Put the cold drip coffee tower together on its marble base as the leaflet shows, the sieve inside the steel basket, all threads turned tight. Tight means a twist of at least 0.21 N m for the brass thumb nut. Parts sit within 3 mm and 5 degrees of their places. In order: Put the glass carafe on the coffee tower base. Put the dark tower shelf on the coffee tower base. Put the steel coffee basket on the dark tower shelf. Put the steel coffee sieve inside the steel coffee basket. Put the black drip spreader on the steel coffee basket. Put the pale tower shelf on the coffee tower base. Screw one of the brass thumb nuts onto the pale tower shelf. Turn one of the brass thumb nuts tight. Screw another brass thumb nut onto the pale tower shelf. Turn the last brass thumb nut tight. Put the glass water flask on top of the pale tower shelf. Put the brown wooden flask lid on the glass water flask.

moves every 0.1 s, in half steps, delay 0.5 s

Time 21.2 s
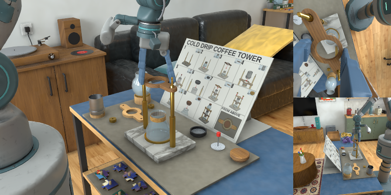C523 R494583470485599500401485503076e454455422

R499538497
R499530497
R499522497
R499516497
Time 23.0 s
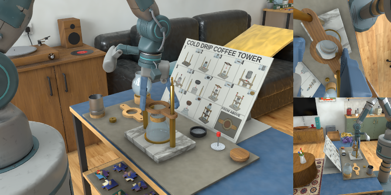C523 R494603470486599500401486503087e462463430

R405484495500494496500
R391498512500492496500
R389506528500492494500
R395510546500494494500
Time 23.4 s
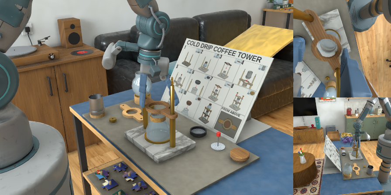C523 R492598470486599500401486503087e458459427

R402512559500494496500
R413512575502494496500
R422514585502494496500
R431514595502494494500
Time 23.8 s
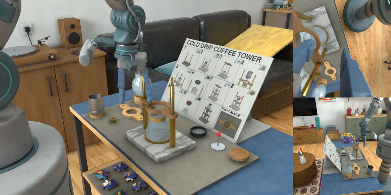C523 R473596470490600499401490499070e445454427

R439514601502492494500
R447514604
R455516605503496499500
R464518604
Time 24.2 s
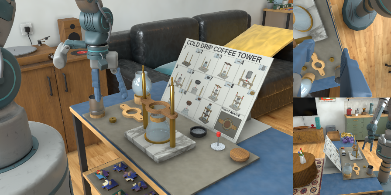C523 R454599483495600499400495495070e436456436

R472520594
R482520575
R490522552
R494516530
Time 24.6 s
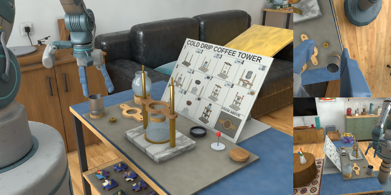C523 R442602503499600498400499490070e430463449

R497508512
hold
hold
hold
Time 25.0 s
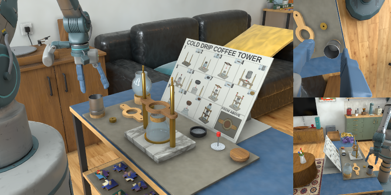C523 R437606519499600498401499490070e428470457

hold
R501512498
R503530497
R503544497
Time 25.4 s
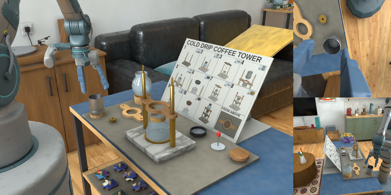C523 R436609523499600499401499490070e428473460

R503544499
R501538498
R501530498
R502518496
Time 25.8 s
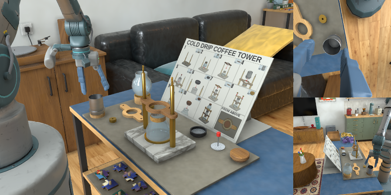C523 R436612523499600499401499490070e429475462

R503508497
hold
hold
R499496497501500498475
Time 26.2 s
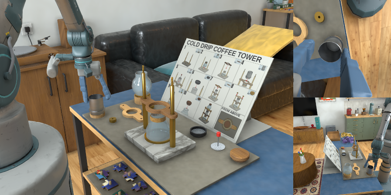C523 R437620524499600499401499490070e429480466

hold
hold
hold
hold
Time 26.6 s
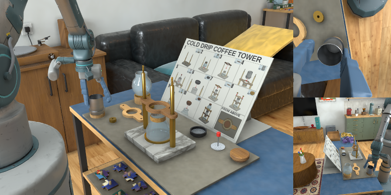C523 R437622524499600499401499490070e430481467

hold
hold
hold
R499484497
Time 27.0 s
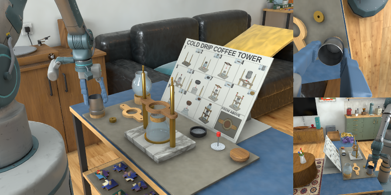C523 R437622524500600500401500490055e430481467

R500470496
R504454480
R510446461
R519442437
R528440421
R537440409
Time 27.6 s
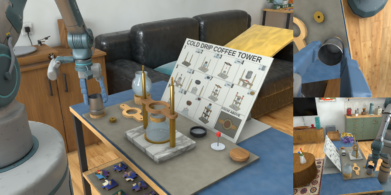C523 R437619523500600500401500490055e429479466

R543442405
R548444405
R554446405
R561448410
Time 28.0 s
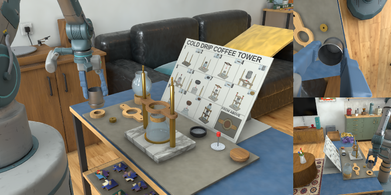C523 R441608512500600500401500490055e431468455

R566452413
R575454418
R581456423
R591460431
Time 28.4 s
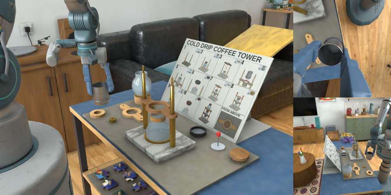C523 R449598496499600501401499490055e433459442

R598468441
R603478456
R602486468
R591496483
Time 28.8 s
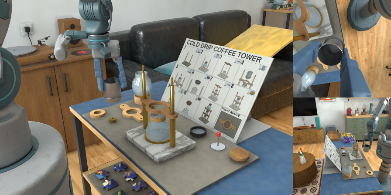C523 R463589479499600501401499490055e437452427

R573506495
R551514502
R529518503
R513512501
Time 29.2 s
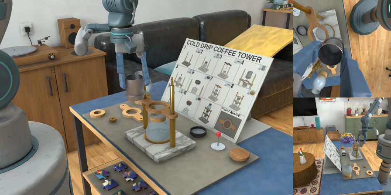C523 R483584469498600501401499490055e442450418

hold
hold
hold
R500500500499500502500
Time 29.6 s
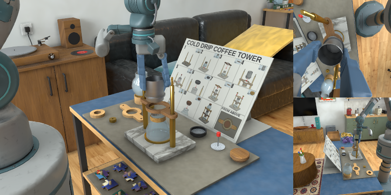C523 R497586469499600500401499490055e451454421

R500504500
R501508498
R499508497
R499506497502500501500
